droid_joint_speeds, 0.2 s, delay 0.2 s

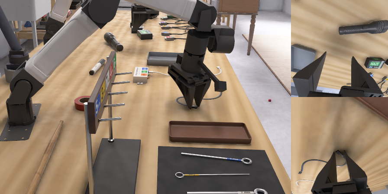R joints 5 47 62 76 79 -112, 521 -263 13, -9 18 -98, -89 -46 0, 27. L joints 2 24 79 77 92 1, 396 295 105, 0 3 -100, 1 100 3, 75. Camera 282 -1136 435, 11 91 -41, 99 -11 1

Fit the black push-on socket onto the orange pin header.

[0.00, 0.00, 0.00, 0.00, 0.00, 0.00, 1.00, 0.00, 0.00, 0.00, 0.00, 0.00, 0.00, 0.00]
